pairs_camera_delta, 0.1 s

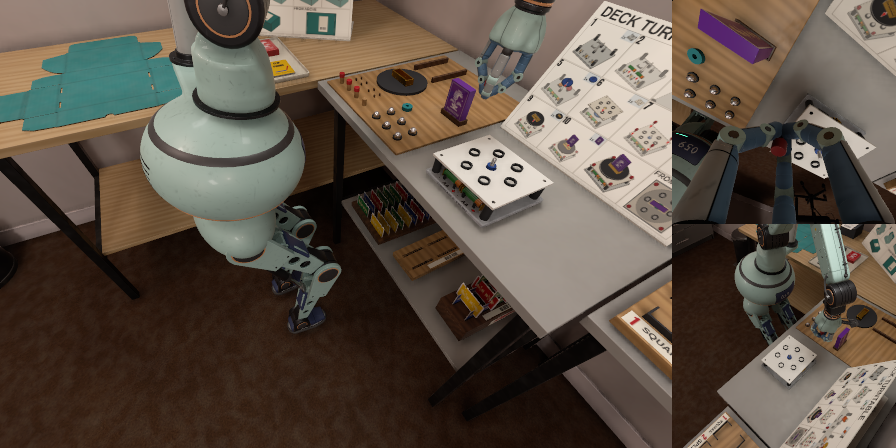R 315 -276 671, -14 65 75, 48 71 -52, 0, tips 0 -9 144, 5 1 142, -8 5 144. Base. Camera 1278, 2 -64 -77

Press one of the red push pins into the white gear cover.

position x=+6 y=-37 z=+33 rotation rx=+0.7 ry=-3.5 rz=-1.6 thumb thumb_x=+0 thumb_y=+8 thumb_z=-5 index index_x=-9 index_y=-4 index_z=-6 middle middle_x=+13 middle_y=-9 middle_z=-9 | base forward=+0 left=+0 turn_left=+0.0
